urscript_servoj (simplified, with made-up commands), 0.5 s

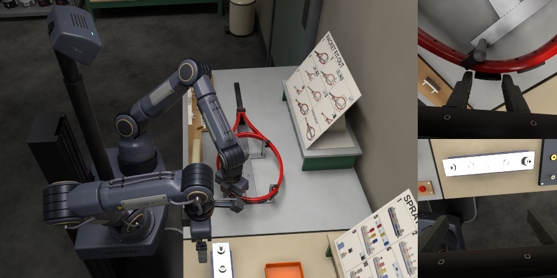R joints -46 -14 -43 88 -31 102 -3, 307 -388 345, 0 0 -100, 0 -100 0, 110. L joints -22 53 26 90 -41 63 116, 416 -81 76, 1 0 -100, 74 -67 0, 41. Torso joints 522. Base. Camera 322 -901 1231, 2 70 -72, 100 -6 -3
right: servoj([-0.7976, -0.2506, -0.7511, 1.5323, -0.5328, 1.7884, -0.0540])
right: rq_move(0)
left: servoj([-0.3895, 0.9170, 0.4580, 1.5727, -0.7178, 1.0940, 2.0251])
left: rq_move(160)
set_torso([0.522])
set_base([0.000, 0.000, 0.0000])

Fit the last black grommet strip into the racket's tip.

left: servoj([-0.4040, 0.9212, 0.4574, 1.5832, -0.7174, 1.0779, 2.0461])
left: rq_move(214)
set_base([0.000, 0.000, 0.0001])
